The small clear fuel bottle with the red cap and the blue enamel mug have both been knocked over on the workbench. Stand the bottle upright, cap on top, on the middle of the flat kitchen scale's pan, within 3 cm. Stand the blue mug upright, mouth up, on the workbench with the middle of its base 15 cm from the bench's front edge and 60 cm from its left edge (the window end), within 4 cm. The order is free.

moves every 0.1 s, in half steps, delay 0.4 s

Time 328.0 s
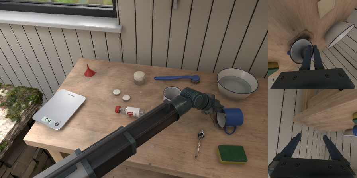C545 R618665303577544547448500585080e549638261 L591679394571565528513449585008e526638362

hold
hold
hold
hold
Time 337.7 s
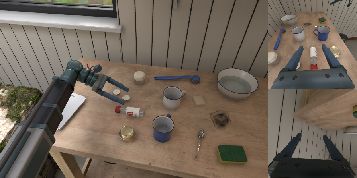C545 R618658303577544547448500585080e549631261 L485661401586548480477499403068e427631389

R499532498e500534500 L499532498e499534498
R499546498e502544499 L499546498e501544497
R499552498e503548501 L499550498e501548497
R499548498e500546500 L499546498e501546497
R499538498e499544498 L499536498e497544499
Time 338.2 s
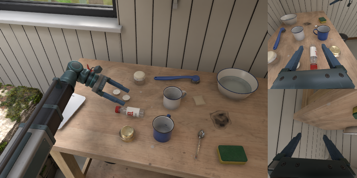C545 R618661303577544547448500585080e549632261 L485663401585548480477499403068e427632389

R499520498e497526499 L499520498e497526499
hold
hold
hold
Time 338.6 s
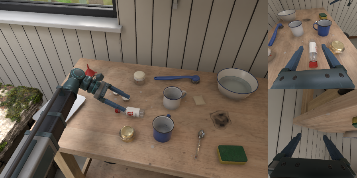C545 R618671303576544547448500585080e549642261 L485674401585548480477499403068e427642389

hold
L511508496502500506500
L524522495505500513500
L524532495507500519500
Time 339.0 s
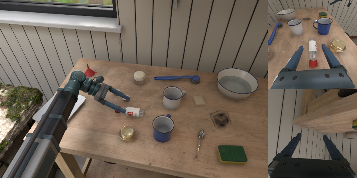C545 R618673303577544547448500585080e549645261 L485675401586548480477499403068e427645389

L514536497506500521500
L507534497506500521500
L505530496505500519460
L503524497504500516460
